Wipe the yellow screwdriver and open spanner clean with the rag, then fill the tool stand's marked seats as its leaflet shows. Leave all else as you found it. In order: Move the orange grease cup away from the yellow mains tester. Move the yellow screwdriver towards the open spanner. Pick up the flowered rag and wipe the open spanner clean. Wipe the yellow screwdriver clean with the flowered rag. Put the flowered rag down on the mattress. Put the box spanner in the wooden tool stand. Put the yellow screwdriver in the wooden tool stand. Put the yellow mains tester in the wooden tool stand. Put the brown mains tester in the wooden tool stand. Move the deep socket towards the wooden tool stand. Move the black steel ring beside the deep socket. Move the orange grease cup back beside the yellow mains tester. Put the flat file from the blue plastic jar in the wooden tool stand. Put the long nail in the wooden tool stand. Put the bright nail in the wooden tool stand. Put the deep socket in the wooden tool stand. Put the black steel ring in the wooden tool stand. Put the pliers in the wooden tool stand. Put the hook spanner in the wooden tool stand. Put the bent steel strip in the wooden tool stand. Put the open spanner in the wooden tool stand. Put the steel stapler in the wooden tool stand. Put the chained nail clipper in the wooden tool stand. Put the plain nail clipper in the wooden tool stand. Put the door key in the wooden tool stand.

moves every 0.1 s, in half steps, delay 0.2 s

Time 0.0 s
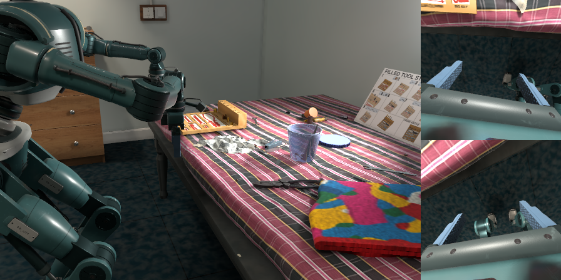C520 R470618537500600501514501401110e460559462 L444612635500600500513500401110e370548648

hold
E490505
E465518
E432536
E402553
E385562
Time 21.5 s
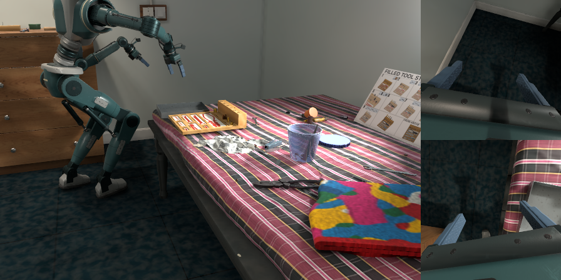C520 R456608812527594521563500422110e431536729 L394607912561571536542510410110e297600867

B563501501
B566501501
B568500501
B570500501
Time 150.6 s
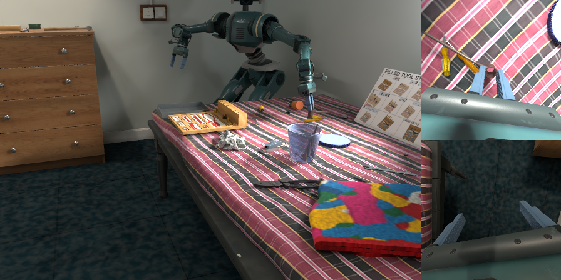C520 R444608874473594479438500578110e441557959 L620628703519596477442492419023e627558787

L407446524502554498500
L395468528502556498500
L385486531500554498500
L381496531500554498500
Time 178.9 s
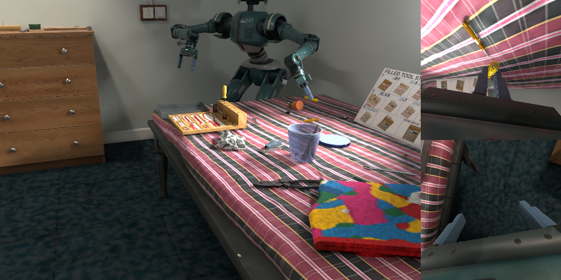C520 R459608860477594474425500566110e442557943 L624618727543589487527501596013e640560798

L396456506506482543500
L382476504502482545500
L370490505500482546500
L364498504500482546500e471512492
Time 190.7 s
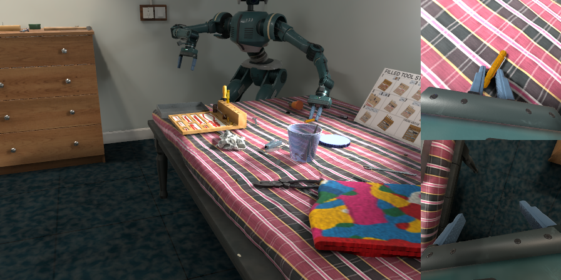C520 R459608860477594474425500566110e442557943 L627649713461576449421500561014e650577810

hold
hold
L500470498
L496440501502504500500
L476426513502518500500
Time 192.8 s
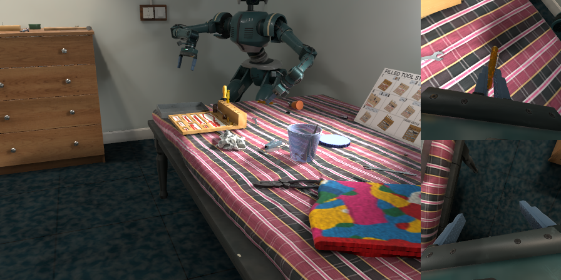C520 R459608860477594474425500566110e442557943 L573639754444576532549500587012e636581803

L498536500
L500520500
hold
hold
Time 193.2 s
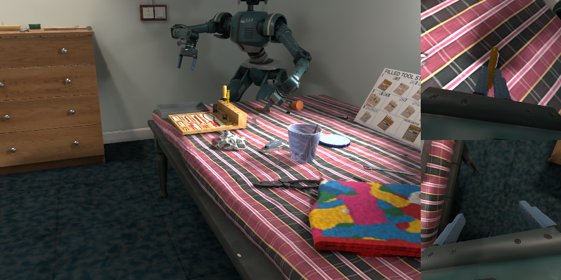C520 R459608860477594474425500566110e442557943 L572648755445576534552500585012e631585803

hold
L500502500
L500506500
L500510500
L500512500
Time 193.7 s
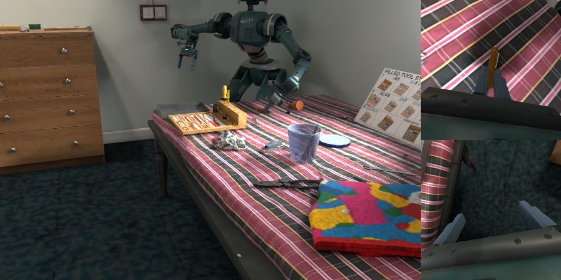C520 R459608860477594474425500566110e442557943 L572648755445576534552500586012e631585803

L500500500
hold
hold
hold
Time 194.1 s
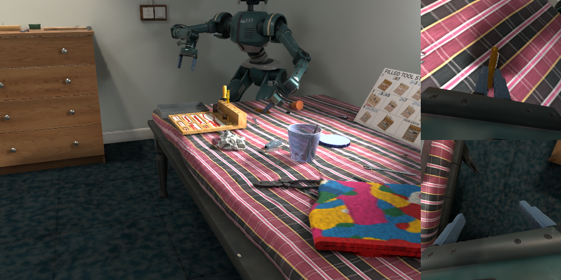C520 R459608860477594474425500566110e442557943 L572649755445576534552500586012e630586803

hold
hold
L500500500500500500512
hold
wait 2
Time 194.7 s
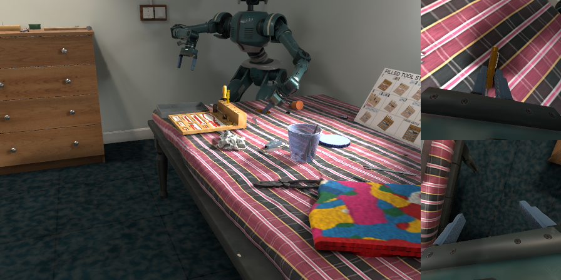C520 R459608860477594474425500566110e442557943 L572649755445576534552500586021e630586803

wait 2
L511474491
L522446485498500498503
L520430487493500491500
L511430495490500483505
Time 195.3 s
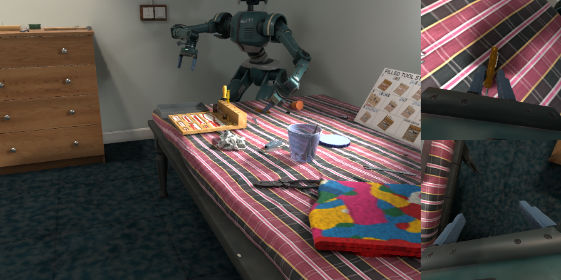C520 R459608860477594474425500566110e442557943 L574645754445576533552500586025e633583803

L500444502482500467500
L491462507474500456507
L483474510470500452500
L480482511471500450506
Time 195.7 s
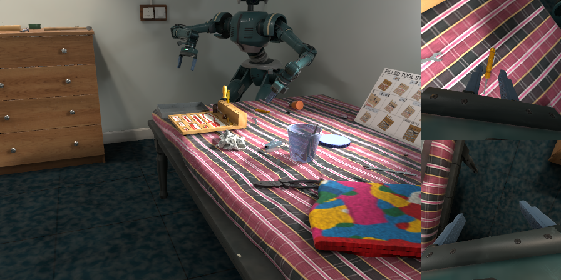C520 R459608860477594474425500566110e442557943 L575632753461589524552500586037e639575802

L476490515471500450500
L474498517471500450506
L476508515469500449500
L478516511469500449506
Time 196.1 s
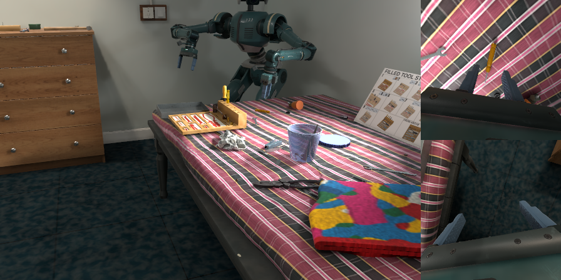C520 R459608860477594474425500566110e442557943 L571628756493600505552500586045e635574799

L483524510471500448500
L487530508471500448506
L487532508469500449500
L489530509470500454500
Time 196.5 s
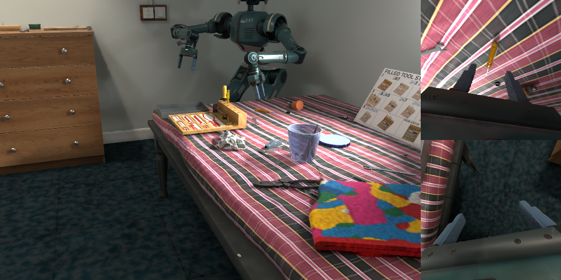C520 R459608860477594474425500566110e442557943 L566632759536591479551499586062e615580796

L493518505482500471500
L498506502
hold
hold
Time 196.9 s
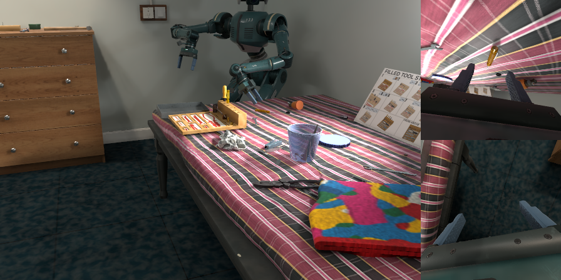C520 R459608860477594474425500566110e442557943 L564637760559573465551500586064e604584797

L511512491500500500482
L524524485500500500464
L529528482
L526526483
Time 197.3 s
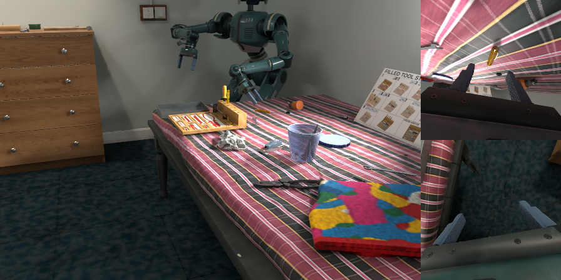C520 R459608860477594474425500566110e442557943 L566639759559573465551500586058e606584797

L522524487
L520522489
L518522488
L517520490
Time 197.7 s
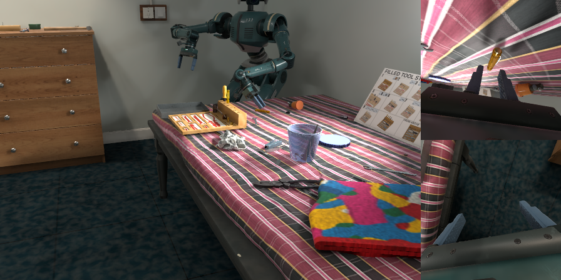C520 R459608860477594474425500566110e442557943 L571644755559573465551500586028e608585798

L511512495
hold
L498500500
hold
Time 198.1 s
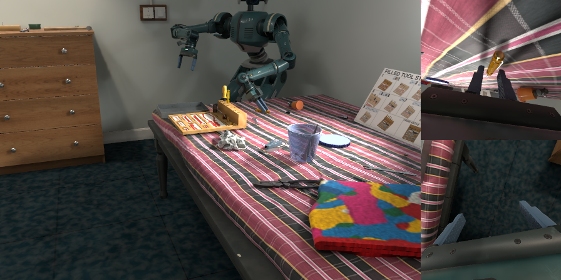C520 R459608860477594474425500566110e442557943 L574648754559573465551500586028e610586798

hold
L500504500
L500510500
L500512500
L500500500
hold
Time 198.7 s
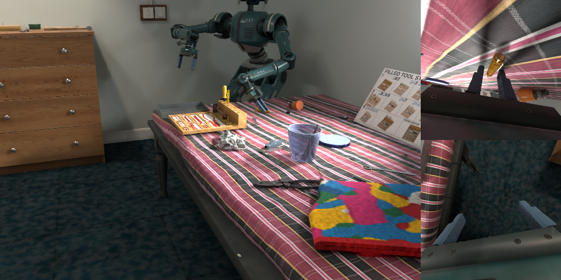C520 R459608860477594474425500566110e442557943 L574648754559573465551500586028e609586799

hold
hold
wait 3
L500502500500500500472
hold
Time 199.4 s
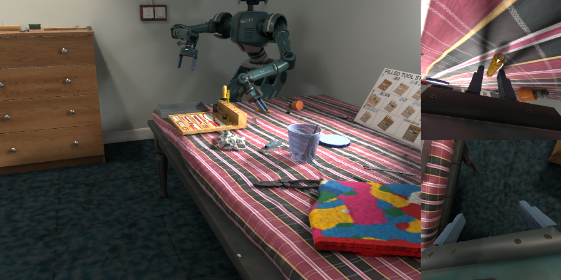C520 R459608860477594474425500566110e442557943 L574648754559573465551500586028e609586799

hold
hold
hold
hold
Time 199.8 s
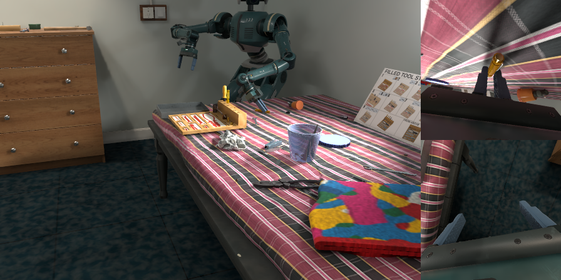C520 R459608860477594474425500566110e442557943 L574648754559573465551500586012e609586799

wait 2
L500468500500502500500
L498436500502500502500
L491420495506492517500
L481420491512484530500
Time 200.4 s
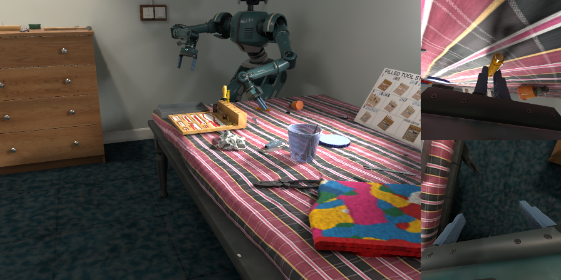C520 R459608860477594474425500566110e442557943 L574642754558574465552500586012e611583797

L473422488515478540500
L469424488516474545500
L466426485518472547500
L462430481518474549500
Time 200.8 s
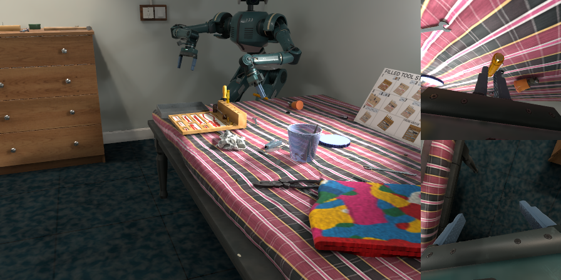C520 R459608860477594474425500566110e442557943 L568624751538590481537504593012e615577795

L457440476516474549500
L451450471516474549500
L442462464509474550500
L437472457501474551500
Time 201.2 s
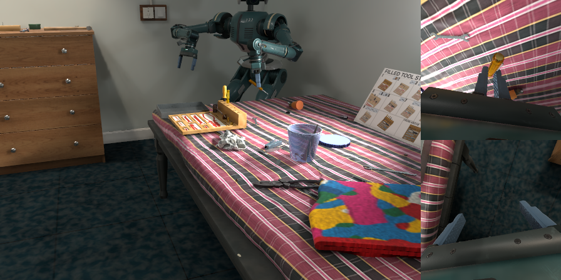C520 R459608860477594474425500566110e442557943 L559611746505600498516501599012e614573793

L430484448499474550500
L427492444499474550500
L423494441497472552500
L424494439497472552500
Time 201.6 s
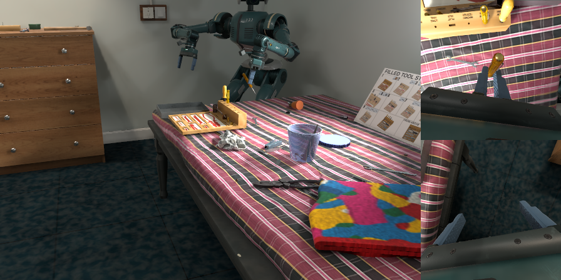C520 R459608860477594474425500566110e442557943 L544606736467594497496502600012e609574793

L426494437493472550500
L430498438490474547500
L450516455489480535500
L471534474493486521500
